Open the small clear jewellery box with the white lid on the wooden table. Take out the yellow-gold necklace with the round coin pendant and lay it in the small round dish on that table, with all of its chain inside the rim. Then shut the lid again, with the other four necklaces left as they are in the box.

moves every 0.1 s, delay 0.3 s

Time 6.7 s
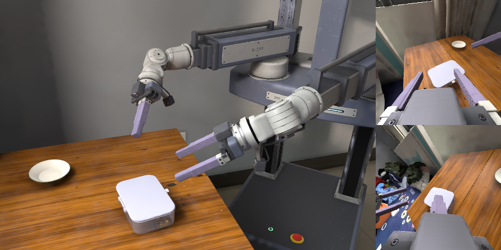C528 R470620461486549414431558544000e500589528 L496620428413549499498500600080e568589447

hold
R501502500e500503500 L501502500e500503500
R501509500e500510500 L501508500e500510500
R501517500e500517500 L500517500e500517500
R500524500e499522499 L500524500e499522500
R500528500e499523498 L500528500e498523500
R500529500e499523498 L501529500e498523500
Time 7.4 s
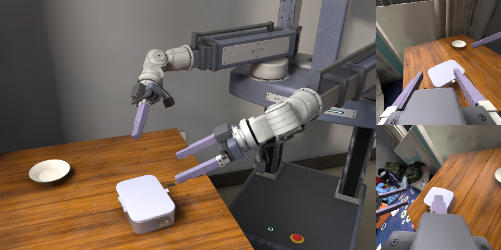C528 R470622461486549414431558544000e500591528 L497622428413549499498500600080e568591447

R501526500e500523499 L500526500e499523500
R501524500e500523500 L500524500e500523500
R500524500e500523499 L500524500e500523500
R500522500e500523500 L501522500e501523500
R500516500e500520501 L501516500e502520500
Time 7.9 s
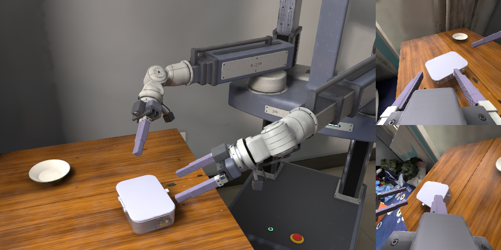C528 R470635461486550415431557545000e500603527 L496635428414551499498500600080e568603447

Re500511501 Le502511500
hold
hold
hold
hold
